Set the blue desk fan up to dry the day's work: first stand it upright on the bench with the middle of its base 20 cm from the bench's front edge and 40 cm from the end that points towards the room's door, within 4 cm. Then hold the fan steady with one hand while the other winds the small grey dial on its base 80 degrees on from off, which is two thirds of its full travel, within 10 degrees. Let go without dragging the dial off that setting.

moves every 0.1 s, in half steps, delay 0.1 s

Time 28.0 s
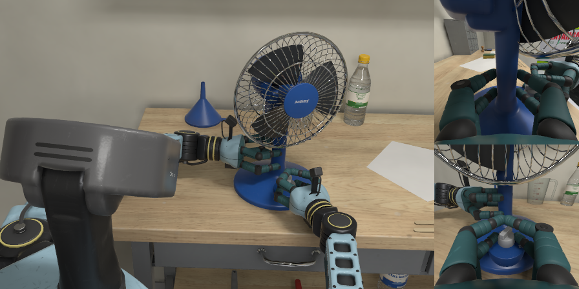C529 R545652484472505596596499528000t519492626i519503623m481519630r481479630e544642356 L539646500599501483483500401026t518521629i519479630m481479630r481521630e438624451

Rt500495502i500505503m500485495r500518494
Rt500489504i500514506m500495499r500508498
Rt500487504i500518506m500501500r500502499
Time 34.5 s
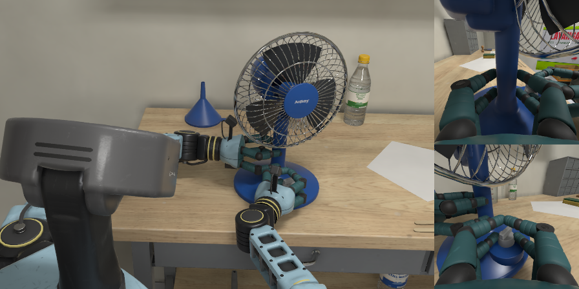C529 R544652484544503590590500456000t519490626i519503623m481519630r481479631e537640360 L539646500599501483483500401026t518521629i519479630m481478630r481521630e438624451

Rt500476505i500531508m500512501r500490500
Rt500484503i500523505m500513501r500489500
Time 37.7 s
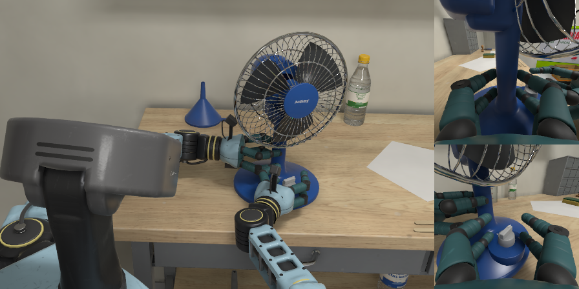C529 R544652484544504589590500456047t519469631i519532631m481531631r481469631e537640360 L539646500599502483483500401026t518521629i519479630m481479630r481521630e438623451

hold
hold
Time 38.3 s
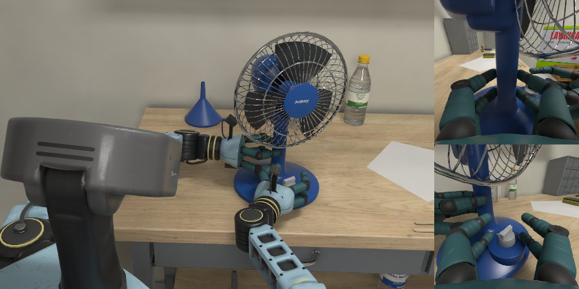C529 R544652484544504590590500456047t519469631i519532631m481531631r481469631e537640360 L539646500599502483483500401026t518521629i519479630m481479630r481521630e437623451

R491496476 L499496495t501483494i500529486m500529487r500472487
R482494459e530528481 Lt500495498i500509497m500509497r500491497
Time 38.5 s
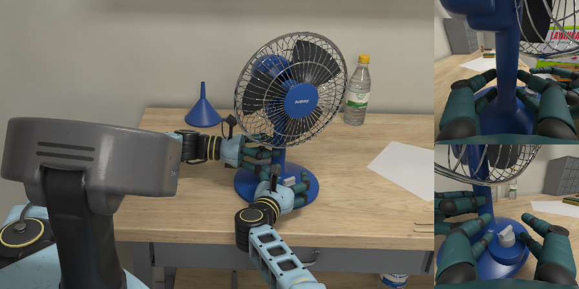C529 R543652482544504590590500456047t519469631i519532631m481531631r481469631e538640359 L539646500599501483483500401027t518522629i519479630m481478630r481522630e438623451

R472490437e544548465 Lt500501500i500499500m500499500r500501500
R467482425t500494500i500506500m500506500r500494500e540560459 L499498497t500503500i500497500m500497500r500503500
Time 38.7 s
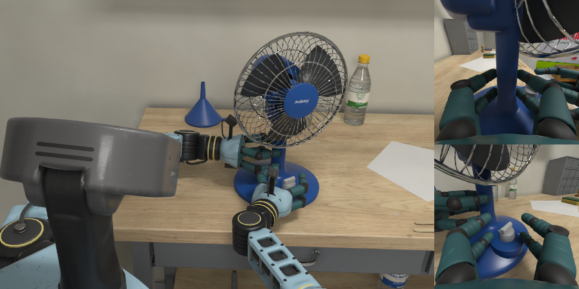C529 R541652479544504590590500456047t519469631i519531631m481531631r481469631e542643356 L539646500599501483483500401029t518523629i519478630m481477630r481523630e438623451

R465468421t500486500i500514500m500515500r500486500e530562457 Lt500505500i500494500m500494500r500505500
R467458425e517558463 Lt500515501i500484500m500484500r500515500
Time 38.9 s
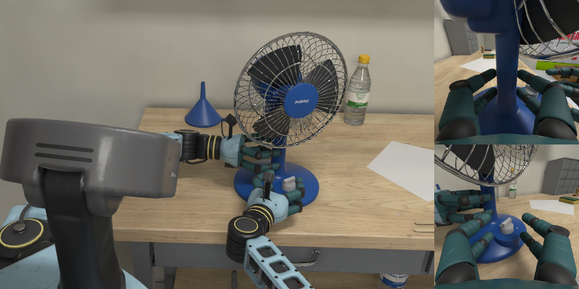C529 R537649470544505590590500456064t519460631i519539631m481539632r481461632e546649352 L539646500599501483483500401036t518527630i519474630m481474630r481526630e438624451

R476452442i500509500e502546473 Lt501513501m500486500
R481454457e494534483 L497502498i500490501m500491501r500509501
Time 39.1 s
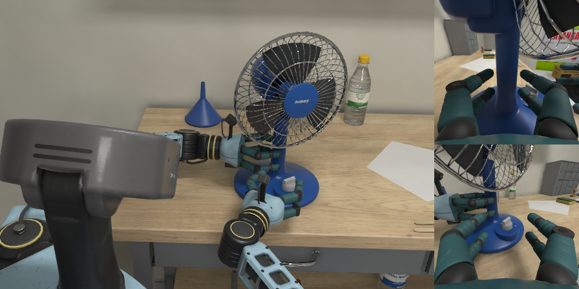C529 R535646466544505590590500456072t519455631i519544631m481544632r481456632e546653349 L539646500599501483483500401054t518535630i519466631m481465631r481534630e439624451

R490468473e493520491 L479500499
R496482486e495510497 L460500502
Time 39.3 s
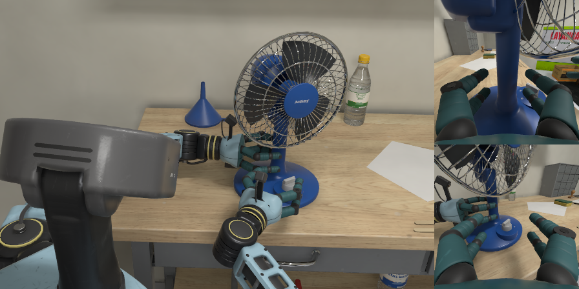C529 R534642463544504590590500456074t519455631i519545631m481546631r481455631e546656348 L537646501599501483483500401060t519538630i519462631m481462631r481538631e438624451

L433496507
L416494509t500506501i500495500m500494500r500506500
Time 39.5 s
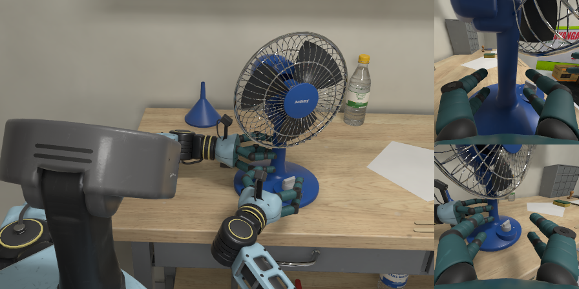C529 R534642463544504590590500456074t519455631i519545631m481546631r481455631e546656348 L531646502599501484484500401061t519538631i519461631m481462631r481538631e434623451

L405492511t500508501i500493500m500492500r500508500
L406490510
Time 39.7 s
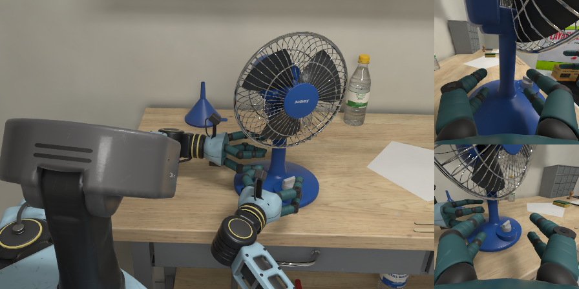C529 R534642463544504590590500456074t519455631i519545631m481546631r481455631e546656348 L525646503599501484484500401069t519543631i519458631m481458631r481542631e428622451

L416486509
L432486504
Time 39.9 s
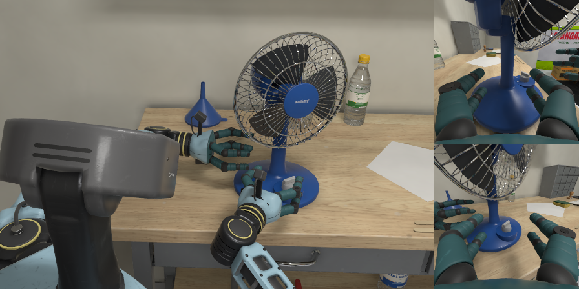C529 R534642463544504590590500456074t519455631i519545631m481546631r481455631e546656348 L517645504599501484484500401074t519546631i519455631m481455631r481545631e423622451

L457490502
hold
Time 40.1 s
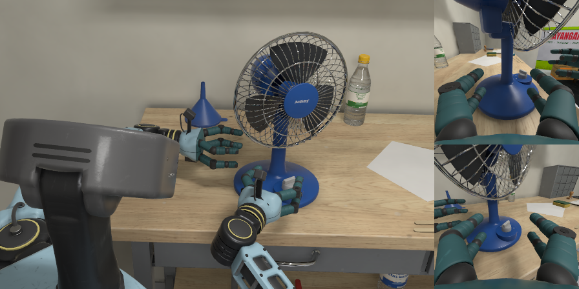C529 R534642463544504590590500456074t519455631i519545631m481546631r481455631e546656348 L512644505599501484484500401075t519546631i519455631m481454631r481545631e420621450

hold
hold
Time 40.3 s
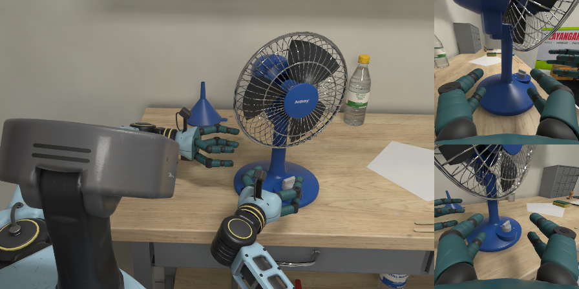C529 R534642463544504590590500456074t519455631i519545631m481546631r481455631e546656348 L512644505599501483483500401075t519546631i519455631m481454631r481545631e420621450

hold
hold
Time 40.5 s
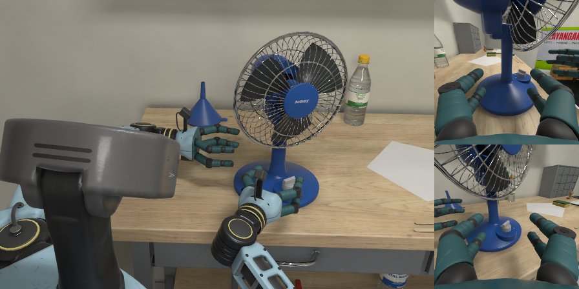C529 R534642463544504590590500456074t519455631i519545631m481546631r481455631e546656348 L512644505599501483483500401075t519546631i519455631m481454631r481545631e420622450

hold
R499500497
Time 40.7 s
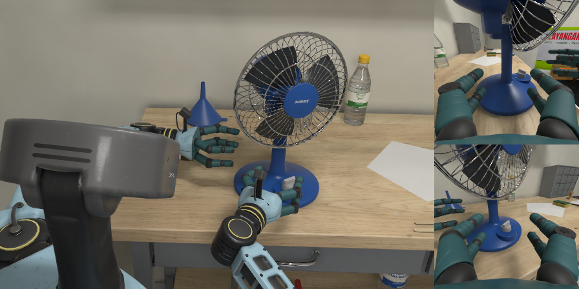C529 R534642463544504590590500456074t519455631i519545631m481546631r481455631e546656348 L512644505599501483483500401075t519546631i519455631m481454631r481545631e420622450

R498500499
hold
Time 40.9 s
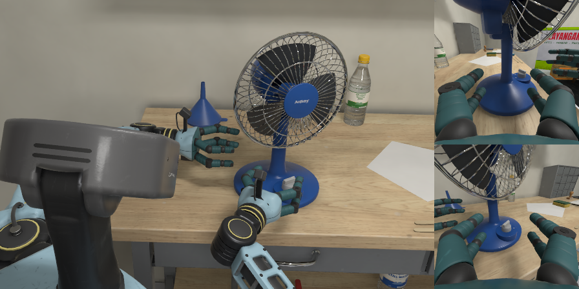C529 R534642464544504590590500456074t519455631i519545631m481546631r481455631e546656348 L512644505599501483483500401075t519546631i519455631m481454631r481545631e420622450

hold
hold
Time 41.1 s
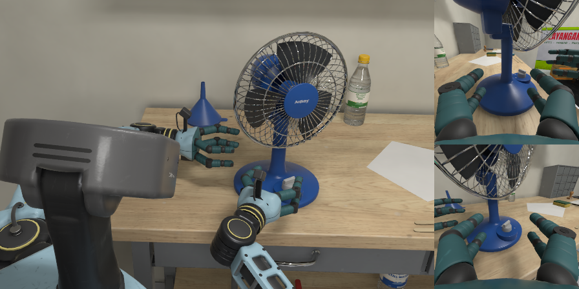C529 R534642464544504590590500456074t519455631i519545631m481546631r481455631e545656348 L512644505599501483483500401075t519546631i519455631m481454631r481545631e420622450

hold
hold
